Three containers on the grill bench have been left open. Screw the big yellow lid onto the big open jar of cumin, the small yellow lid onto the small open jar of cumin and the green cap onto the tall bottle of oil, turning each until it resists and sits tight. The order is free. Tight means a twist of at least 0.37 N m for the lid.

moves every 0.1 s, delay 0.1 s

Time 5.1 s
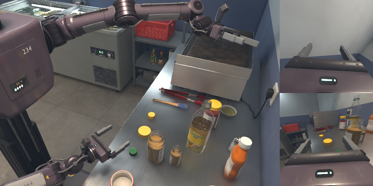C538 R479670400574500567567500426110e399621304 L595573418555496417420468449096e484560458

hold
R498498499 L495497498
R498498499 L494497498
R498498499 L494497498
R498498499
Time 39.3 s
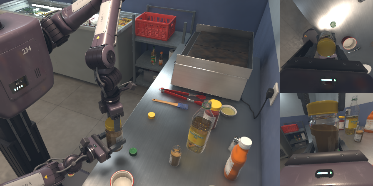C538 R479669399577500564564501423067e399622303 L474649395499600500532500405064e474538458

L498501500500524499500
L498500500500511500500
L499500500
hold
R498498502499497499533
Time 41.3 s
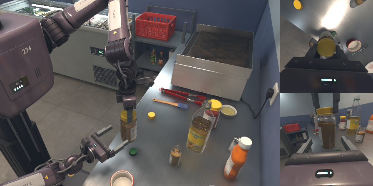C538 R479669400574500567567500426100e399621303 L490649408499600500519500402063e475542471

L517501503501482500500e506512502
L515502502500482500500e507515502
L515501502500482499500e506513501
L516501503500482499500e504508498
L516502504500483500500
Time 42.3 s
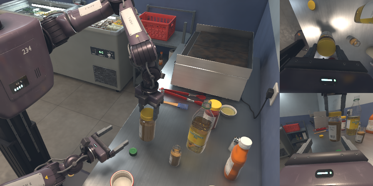C538 R479669400574500567567500426100e399620303 L511652411500600500579500439063e481554474

L515502503500482500500
L516501503500482499500
L516501503500483499500
L515501503500483500500
L514503502500483500500
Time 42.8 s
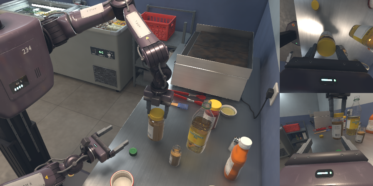C538 R479669400574500567567500426100e399620303 L520653413500600500595500469063e482558472

L512509502500486500500
L508515502500490499500
L504516501500495499500
L500513500
L498507500
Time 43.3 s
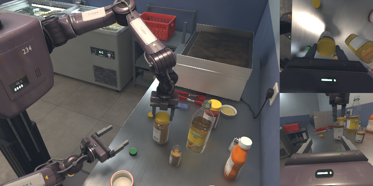C538 R479669400574500567567500426100e399620303 L525660413500600500599500484063e484562470

hold
L498500500500499500500
hold
hold
hold
hold
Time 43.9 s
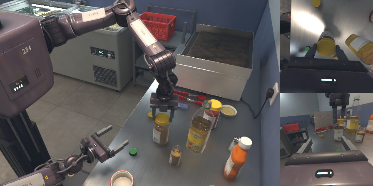C538 R479669400574500567567500426100e399620303 L525661413500600500599500485063e484563469

R499500501
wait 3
L499500500500500500523
R499500500
hold
hold
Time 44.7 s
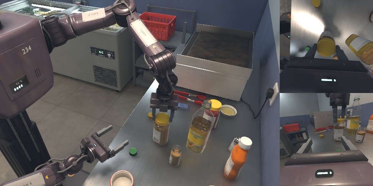C538 R479669400574500567567500426100e399621303 L525661413500600501599500485066e484563469

hold
hold
R503500504500500500483 L499492500498501499500
R510502511500499500500 L500481499496501496500
R516503519500498500500 L502469493495506493500
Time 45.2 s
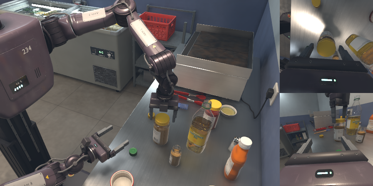C538 R480669401574500567567500426100e400621304 L525660413501600499599499485086e484563470

R521505525500497500500 L505460485496515491500
R524505526500497500500 L509460473499525489495
R524506525500497500500 L512468460504534489500
R522506522500497500500 L514487453509540489500e501484449
R518505518500498500500 L514510454512541490500
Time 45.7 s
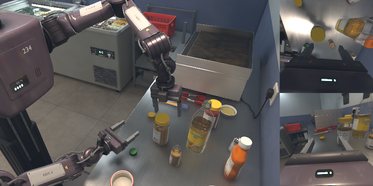C538 R492672414570500571571500430083e409626316 L530642402516598492585482451086e481553469

R512502512500499500500 L512527463514540491495
L509539474516537492495
L505539483514531494495
L502531489511523497495
L501519494508514498495e495510473
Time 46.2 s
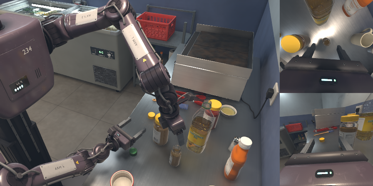C538 R498674419569500572572500431083e412628322 L536656383528596502528494404074e481556440

L500508498503506499500
hold
hold
hold
L500511501
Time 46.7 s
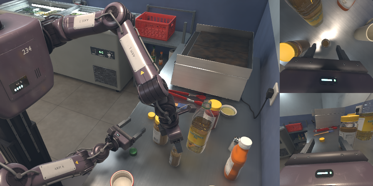C538 R498674419569500572572500431083e412627322 L536662382530595505516500401069e480558434

L502523502
L503531502
L504533502
L503530502
L501521501
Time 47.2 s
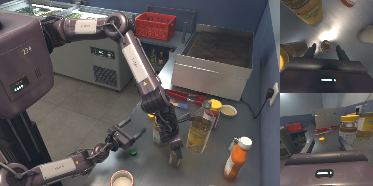C538 R498674419569500572572500431083e412627322 L538674382530595505516500401069e481567432

L499510501
hold
hold
L498499500500500500460
L499499500500500500460
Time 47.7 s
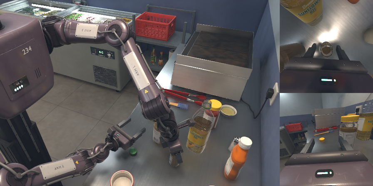C538 R498674419569500572572500431083e412627322 L539680383530595504516500401069e481571430

L499499500501500500460
hold
L498499501500500499460
L498499501500500499460
L499499501500500500490
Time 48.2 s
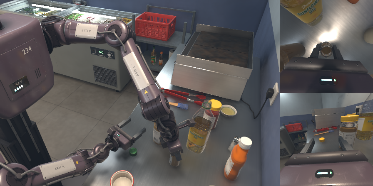C538 R498674419569500572572500431083e412627322 L539680383531595505516500401042e481571430

L499499501500500500490
L499499501500500500490
hold
hold
L498499500
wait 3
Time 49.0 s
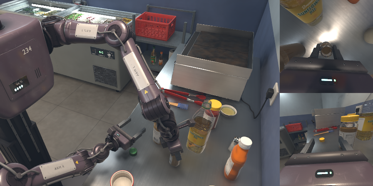C538 R498674419569500572572500431083e412627322 L539680383530595505516500401042e481571430

L497487500
L494474499
L488461497
L480455494500501500500
L474453492
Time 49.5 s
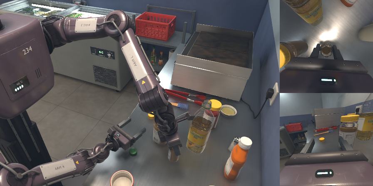C538 R498674419569500572572500431083e412627322 L536668381531595505515500401042e481564432

L469455491
L466460498500501500500e490469509
Re504497502 L464467509
L464480525
L466492538500501501500
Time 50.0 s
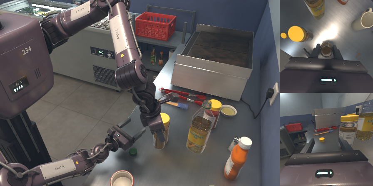C538 R498674419569500572572500431083e413627322 L516647384531595504514500401042e476543443

L467498543
L467500543500501500500
L468501543
L471504543e498503539
L485516541501501501500e506522542
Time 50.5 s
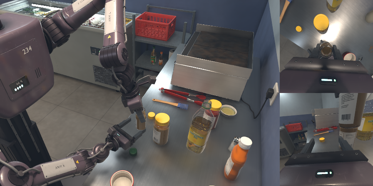C538 R498674419569500572572500431083e413627323 L501647406531595503512499401042e475538462

L500528538e512540542
L511536534501501500500e511545538
L513537525e508536522
L497528502e509521497
L478515480e511509476
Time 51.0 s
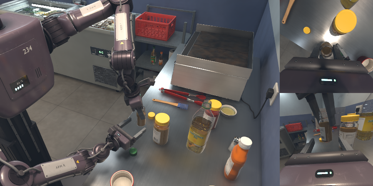C538 R499674419569500572572500431083e413627323 L504664423530595504510500401042e479556482

L474504473e510503471
L480499479500501500500e506501478
L489499490e502499489
hold
hold
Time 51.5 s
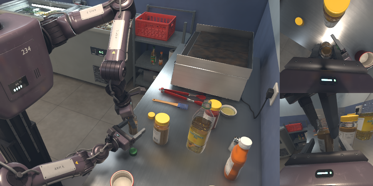C538 R498674419569500572572500431083e413627322 L494667414531595503509500400042e482558471

hold
R499499500500500500460
R498499499500500500460
R498499499500500500460
hold
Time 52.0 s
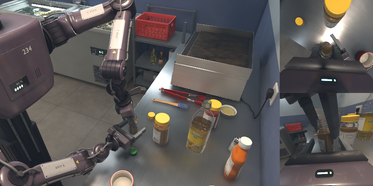C538 R498674419569500572572500431083e413627322 L495667414530595503509500400042e482558472

R499499500500500500460
R499499500500500500460
R499499499500500499460
R498499499500500499460
R498499500500500500490
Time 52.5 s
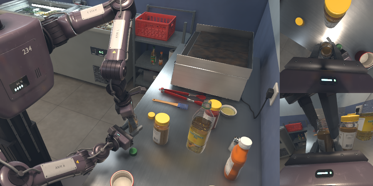C538 R498674419569500572572500431041e413627323 L495667414531595503509500400042e482558471

R498499500500500500490
R498499500500500500490
hold
hold
hold
hold
L499499499500500499527
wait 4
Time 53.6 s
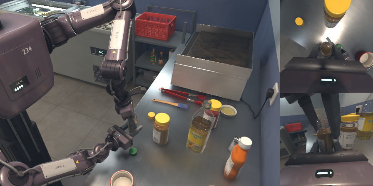C538 R498674419569500572572500431041e413627323 L495667414531595503509500400055e482558471

hold
hold
hold
L497492500
L495479499
L495468502498493501500
